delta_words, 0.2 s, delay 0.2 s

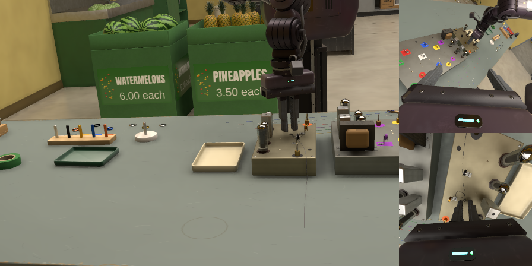R 174 362 1109, 1 100 -4, -98 0 -17, 12. L 530 156 1186, -79 59 -18, -48 -41 78, 110. Camera 422, -3 31 95, 100 9 0

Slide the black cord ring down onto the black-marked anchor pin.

R left 1 up 1 away 1 tipaway 3 cw 1 L right 0 tipaway 0
